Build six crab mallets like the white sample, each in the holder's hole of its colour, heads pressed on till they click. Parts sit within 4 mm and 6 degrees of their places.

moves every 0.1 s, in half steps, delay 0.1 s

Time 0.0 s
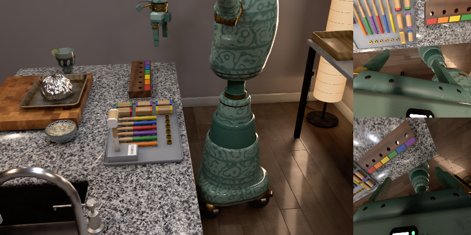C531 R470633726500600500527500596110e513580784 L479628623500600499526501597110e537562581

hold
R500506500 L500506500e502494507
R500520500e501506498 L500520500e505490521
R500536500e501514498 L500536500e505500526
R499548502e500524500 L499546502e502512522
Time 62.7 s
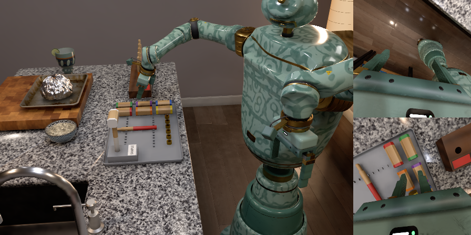C531 R452688611473595515515489598030e516626655 L563643423500600499467501594110e631567431

R500514427492490465500
R502516428492492465500
R505516427492492465500
R507518428492492465500
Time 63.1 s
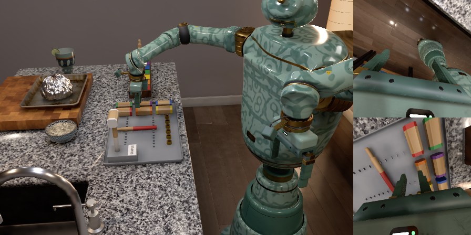C531 R452691597495599509506492599030e503627641 L563644423500600499467501594110e631567431

R509520428494490466500
R512520432493490467500
R512518440494492472500
R511514455494494476500
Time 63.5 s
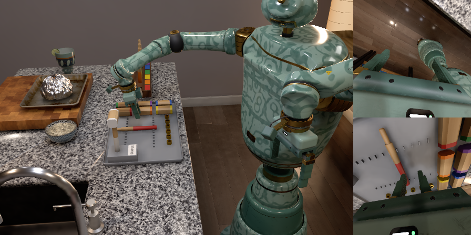C531 R453695581521598504498496600030e494630623 L563644423500600499467501594110e631567431

R508508475
R503502493499500497500
hold
hold
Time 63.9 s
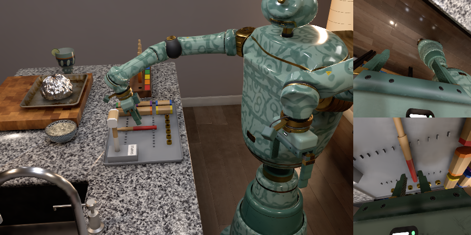C531 R455698573534594502494500600030e492632615 L563644423500600499467501594110e631567431

R500522500
R500542500
R502544501
R502534501500500500500
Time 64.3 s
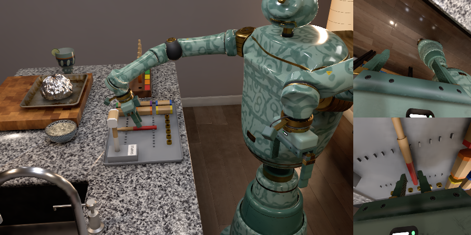C531 R455702573534594502494500600030e492635614 L563644423500600499467501594110e631567430

R502520501
hold
hold
R500500500500500500470
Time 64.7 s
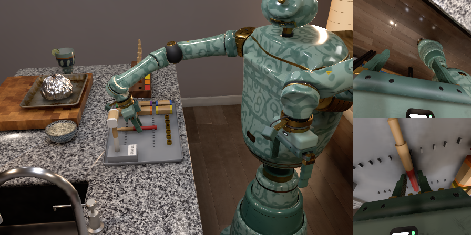C531 R455707573534594502494500600030e492638613 L563644423500600499467501594110e631567430

hold
hold
hold
R502494501
R499472502501500503500
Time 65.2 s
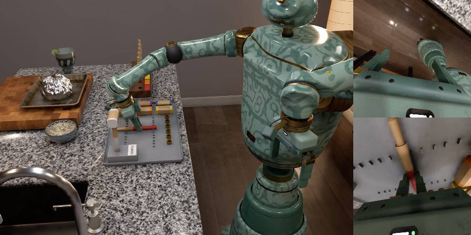C531 R455707573535594502494500600017e492638613 L563644423500600499467501594110e631567430

R497446503501502509500
R492434510501504520500
R487434523501504530500
R481440538501504535500
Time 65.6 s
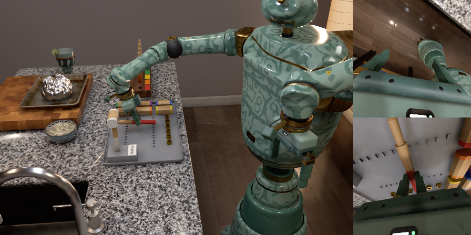C531 R454698573527596502496499600017e493632619 L563644423500600499467501594110e631567430

R480450550501504535500
R479460559503506536500
R482466564503506536500
R484472569501506535500
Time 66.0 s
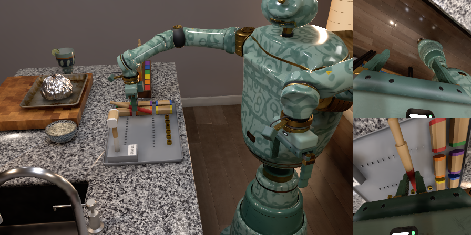C531 R450687584501600503500497600017e499626634 L563644423500600499467501594110e631567430

R487478572501504535500
R491482572503504536500
R493484572503506536500
R495486573501506535500
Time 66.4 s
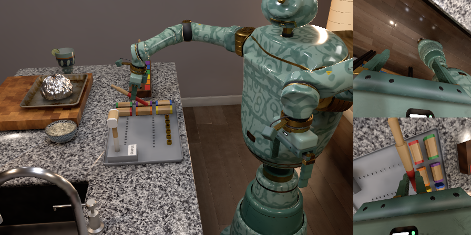C531 R447682599474596506505495600017e510625649 L563644423500600499467501594110e631567430

R499488575501506537500
R503490574503504537500
R506490573503504536500
R509490572503506536500
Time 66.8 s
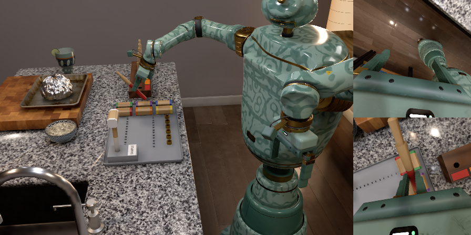C531 R447679615449586509510496599017e525625661 L563644423500600499467501594110e631567430

R510490573503506537500
R513490572503506537500
R517490571503506536500e575490527 Le500500500
R520490570503504536500
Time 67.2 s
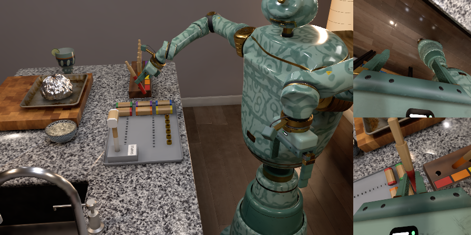C531 R449677631429569513516497599017e541622669 L563644423500600499467501594110e631567430

R521490568501504535500
R523494558503504531500
R519494544503504525500
R512494524501502515500
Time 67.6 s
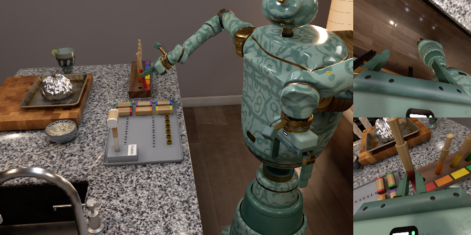C531 R454676645414549517520500598017e555620673 L563643423500600499467501594110e631567430

hold
hold
hold
hold
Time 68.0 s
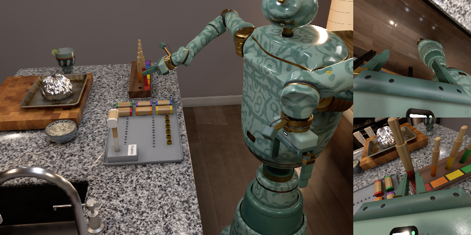C531 R456675648411543518520501598017e558620673 L563644423500600499467501594110e631567430

R486502508503500503500
R473506513503500508500
R468508517503500510500
R469508518502500511500
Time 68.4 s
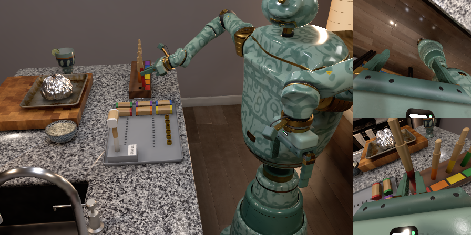C531 R452676650410539519521500598017e556621673 L563644423500600499467501594110e631567430

R480508512
R492510505501500503500
R499514502
R502518501
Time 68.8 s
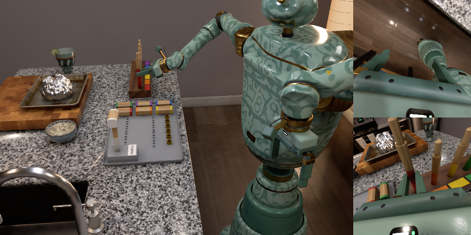C531 R448678652408535519520500598017e552622673 L563643423500600499467501594110e631567430

R500514500
hold
hold
hold
R502518501
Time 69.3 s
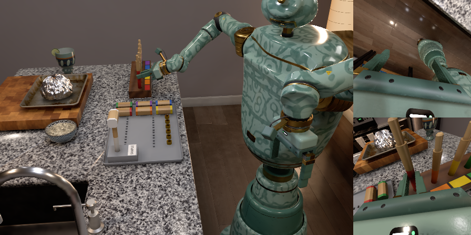C531 R448681652408535519520500598017e551623672 L563644423500600499467501594110e631567430

R502536501
R500540500
R500532500500500500513
R501516498
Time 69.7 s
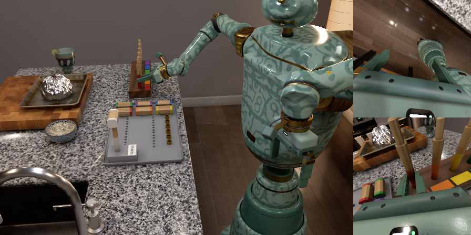C531 R448687652408535519521500598017e547624671 L563644423500600499467501594110e631567430

R503504499
R502500501
R504498500
R527490496
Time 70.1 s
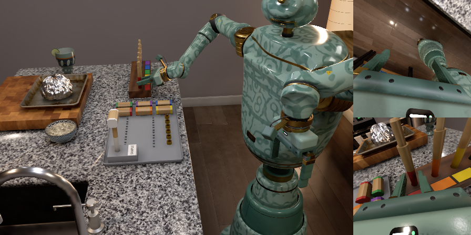C531 R448689652408535519521500598030e546624671 L563644423500600499467501594110e631567430

R548484486
R537488459499498491500
R512496432498496482500
R495506408499494476500
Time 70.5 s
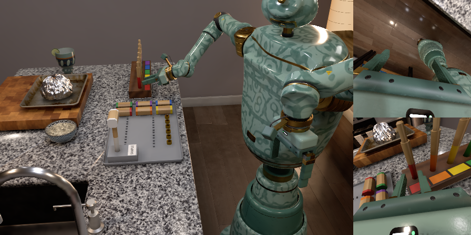C531 R455687648409538519520500598030e551623672 L563643423500600499467501594110e631567430

R489510395499492474500
R493512390498492471500
R500512390498494471500
R506512391498494471500
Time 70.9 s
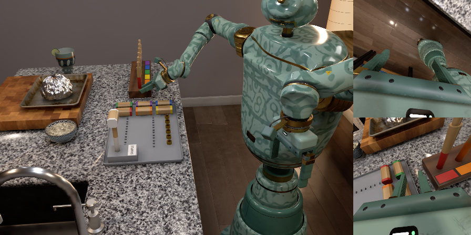C531 R453689626417554514515498599030e539625669 L563644423500600499467501594110e631567430

R510512390498492471500e420504456
R516512392498492471500
R522512393498494471500
R532514395496494471500
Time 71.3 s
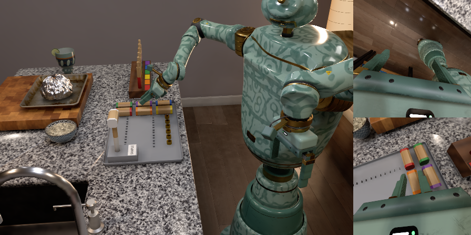C531 R455691603430571509509496600030e521626659 L563644423500600499467501594110e631567431

R536514396496494471500
R542512396498494471500
R548512398498494471500e439490425
R555512403498492471500
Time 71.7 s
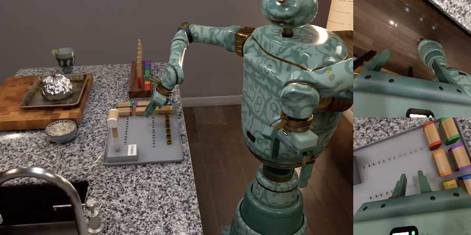C531 R463694580446584505503497600030e506627644 L563643423500600499467501594110e631567431

R560510405498492471500
R566510408498494471500
R567510415498494471500
R562508428497494475500
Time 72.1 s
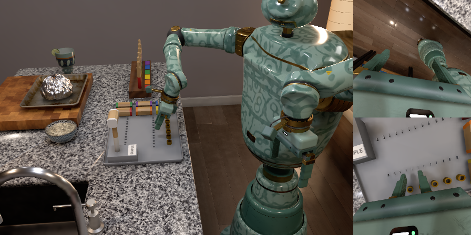C531 R475697559465594502498498600030e496626627 L563643423500600499467501594110e631567431

R553506446497496480500
R532502472
R510500491500498496500
hold
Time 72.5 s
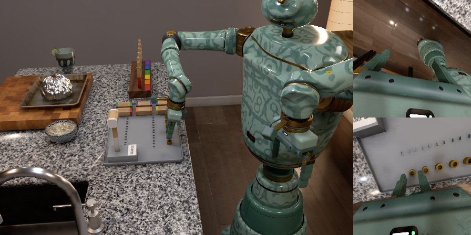C531 R486698547479598500495499600030e492626616 L563644423500600499467501594110e631567431

hold
R500502500
R500520500
R499540502498502499500
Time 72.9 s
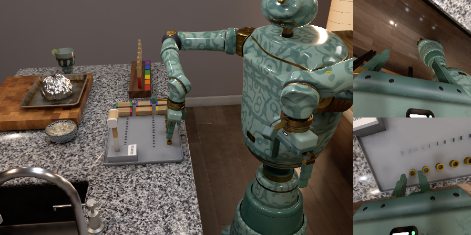C531 R486699546479598499494499600030e492627616 L563644423500600499467501594110e631568431

R499542502
R501534503
R502520501
hold
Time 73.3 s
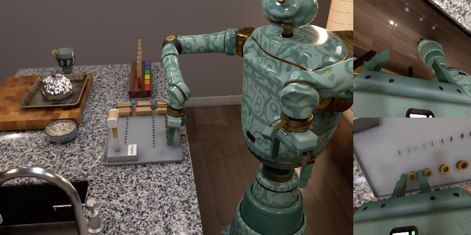C531 R486707547480598499495500600030e492632616 L563644423500600499467501594110e631568431

hold
R500498500501500498470
hold
hold
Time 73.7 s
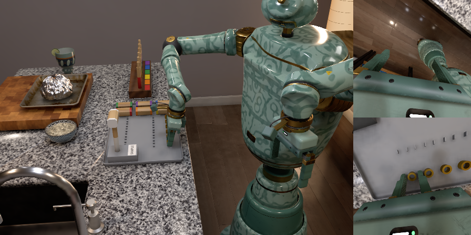C531 R486708547480598499495500600020e492632616 L563644423500600499467501594110e631568431

hold
R500496500
R500474500
R497448501
